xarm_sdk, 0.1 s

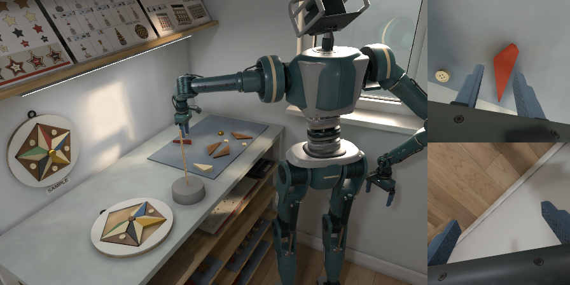R 39 -334 632, 0 2 -100, 95 33 1, 110. L 401 565 922, 0 1 -100, -89 45 0, 41. Base. Camera -1148 535 1700, 87 -6 -48, -12 -99 -8
right.set_servo_cartesian([38.9, -333.9, 632.0, 179.5, -1.1, 109.0])
right.set_gripper_position(850)
left.set_servo_cartesian([400.7, 565.1, 921.5, 179.8, 0.6, -117.0])
left.set_gripper_position(313)
base.move(0.0, 0.0, 0.0)

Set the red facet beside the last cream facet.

right.set_servo_cartesian([38.6, -333.5, 632.5, 179.5, -0.9, 109.0])
left.set_servo_cartesian([400.1, 566.1, 921.2, 180.0, 0.5, -117.1])
base.move(-1.6, 1.4, 0.1)
